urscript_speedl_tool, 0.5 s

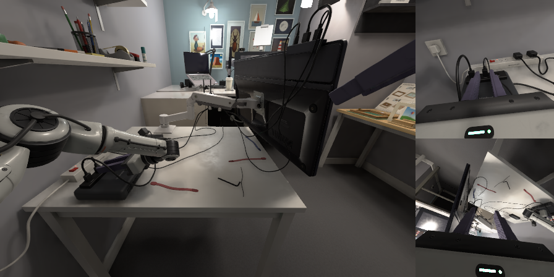R 251 29 247, -12 66 74, -93 18 -31, 56. L -379 315 415, -96 27 1, 0 0 100, 29. Base. Head 7 26. Camera 401, 0 44 90, 100 0 0

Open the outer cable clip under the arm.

speedl(in_tool([0.000, 0.000, 0.000, 0.00, 0.00, 0.00]), a=5) # right
rq_move(144) # right
speedl(in_tool([0.080, 0.001, -0.106, 0.00, 0.00, 0.00]), a=5) # left
rq_move(198) # left
set_base([0.000, 0.000, 0.000])
set_head([0.00, 0.00])
